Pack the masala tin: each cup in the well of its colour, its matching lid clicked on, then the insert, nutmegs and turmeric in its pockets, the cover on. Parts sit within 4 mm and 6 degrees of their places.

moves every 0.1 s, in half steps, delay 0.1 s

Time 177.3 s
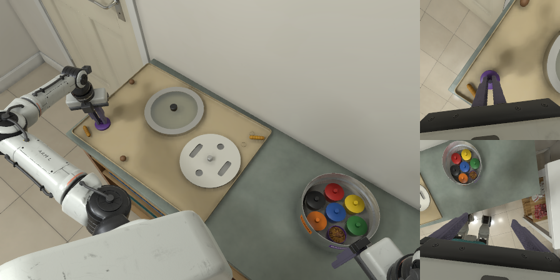C558 R566667271500600500548500412128e567633203 L387749427499600508599500516012e375654353

hold
L513486494
L529472485
L553468470500504500500
L576472460500512500500
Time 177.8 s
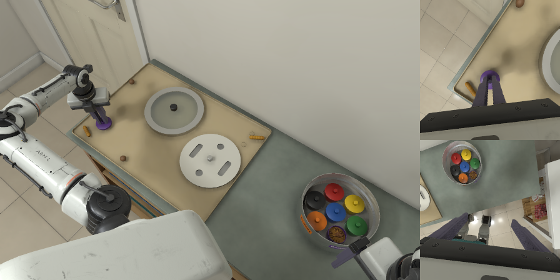C558 R566667271500600500548500412128e567633204 L393744423499600508599500515012e375651350

L587476453500522500500
L593480449498528499500
L595484449498528499500e499498497
L597486450498526499500
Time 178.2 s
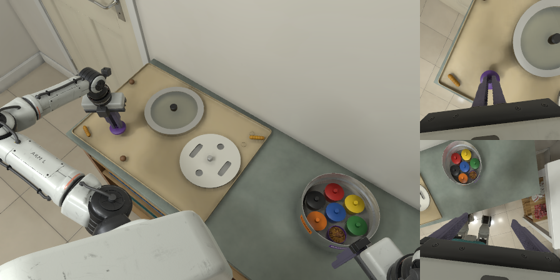C558 R566667271500600500548500412128e567633204 L413740413500600508600501496012e374647348

L597486450498524499500
L596488447498522499500
L596488447499522497500
L595490449499522497500
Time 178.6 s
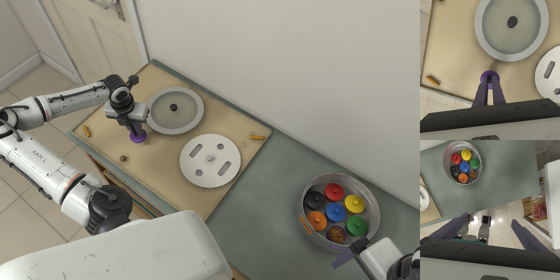C558 R566667271500600500548500412128e567633204 L432737403501600508598501481012e377647353

L595490449500522500500
L597488450500522500500
L596488447498520499500e538534554
L595490449498520499500e547542559
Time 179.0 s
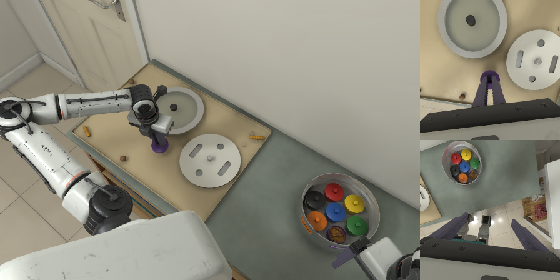C558 R566667271500600500548500412128e567633204 L453734392502600508594501465012e384652363

L597488450501522498500e560544562
L596488447500522500500e572550565
L596488447498522499500
L595490449498522499500
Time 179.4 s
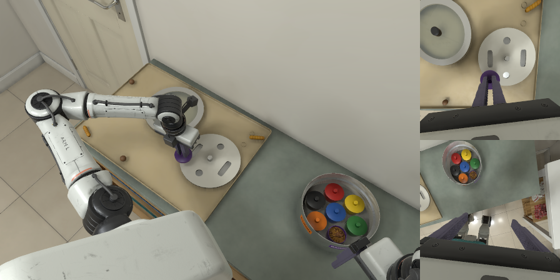C558 R566667271500600500548500412128e567633204 L475732381503600507587501450012e400663378

L597490450501522498500
L598488448501522498500
L595488449500522500500
L595488449500522500500e622538517
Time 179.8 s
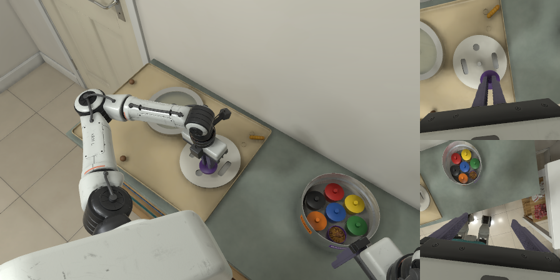C558 R566667271500600500548500412128e567633203 L498729369504600506575501434012e425677387

L596488447501520498500e619526505
L596488447499522497500e615520495
L596490447498522499500e610500489
L596490447500522500500e605478485
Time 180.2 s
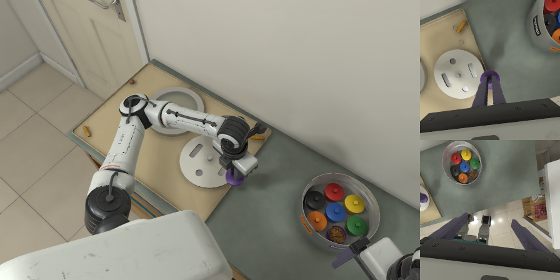C558 R566667271500600500548500412128e567633203 L520726357505600505564500423012e452680386

L596488447501522498500e599472479
L595486449501522498500e594482470
L595488449499522497500e590488463
L596490447499522497500
